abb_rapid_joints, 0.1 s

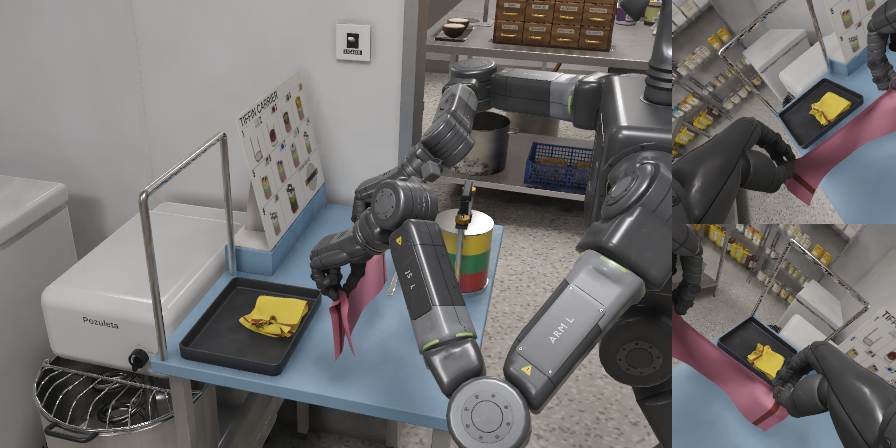R joints 86 30 -93 122 -140 82 -88, 432 -21 1029, 10 9 -99, 99 11 11, 0, tips 16 40 124, 24 52 125, 5 49 125, -10 43 56, -22 42 51. L joints 34 39 -28 127 39 -94 40, 432 174 1030, 3 -11 -99, -99 15 -4, 0, tips 16 -41 123, 24 -54 125, 6 -52 124, -10 -43 56, -22 -42 51. Torso joints 369. Base. Camera 160 1109 1642, 26 -85 -45, -96 -29 0
T_ROB_R: MoveAbsJ [85.7,29.8,-93.2,122.2,-139.6,81.9,-88.2], vmax, fine, tool0;
T_ROB_R: g_MoveTo 0.0;
T_ROB_R: Set_thumb [16.0,39.9,123.6];
T_ROB_R: Set_index [24.3,51.8,125.4];
T_ROB_R: Set_middle [5.2,49.4,124.9];
T_ROB_R: Set_ring [-9.7,42.9,56.2];
T_ROB_R: Set_little [-22.2,42.2,51.2];
T_ROB_L: MoveAbsJ [34.4,38.9,-27.5,127.5,39.2,-93.7,40.5], vmax, fine, tool0;
T_ROB_L: g_MoveTo 0.0;
T_ROB_L: Set_thumb [16.0,-41.3,123.2];
T_ROB_L: Set_index [23.9,-53.9,125.5];
T_ROB_L: Set_middle [5.7,-52.2,123.8];
T_ROB_L: Set_ring [-10.3,-43.3,56.1];
T_ROB_L: Set_little [-22.2,-42.0,51.4];
Set_torso [369.2];
Set_base [0.0,0.0,0.0];

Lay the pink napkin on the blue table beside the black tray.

T_ROB_R: MoveAbsJ [83.2,29.9,-94.8,123.0,-141.5,81.6,-86.6], vmax, fine, tool0;
T_ROB_R: Set_thumb [16.3,52.3,118.9];
T_ROB_R: Set_index [21.6,45.1,123.1];
T_ROB_R: Set_middle [6.0,43.5,122.0];
T_ROB_R: Set_ring [-9.8,43.0,56.2];
T_ROB_R: Set_little [-21.9,42.3,51.3];
T_ROB_L: MoveAbsJ [30.5,39.8,-28.0,128.4,38.1,-92.0,40.9], vmax, fine, tool0;
T_ROB_L: Set_thumb [16.8,-52.1,119.2];
T_ROB_L: Set_index [22.4,-46.9,122.2];
T_ROB_L: Set_middle [5.7,-48.3,121.8];
T_ROB_L: Set_ring [-10.4,-43.5,55.7];
T_ROB_L: Set_little [-21.8,-42.0,51.4];
Set_base [0.1,-0.1,0.0];
